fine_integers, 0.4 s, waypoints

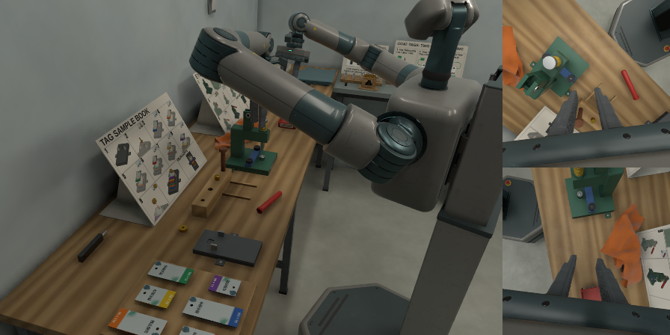R 651 -281 229, -1 26 -97, 100 3 0, 40. L 556 37 222, 0 -4 -100, -95 32 -1, 34. Base. Camera -134 1020 751, 51 -70 -51, -80 -60 3
65096,-28126,22944,-20462,-21126,-2740,3960,55567,3735,22234,18132,-25411,502,3379,0,0,0

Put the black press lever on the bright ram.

65102,-28179,22932,-20473,-21132,-2729,3960,50964,14447,21846,24975,-18324,936,3379,-2,-7,-4
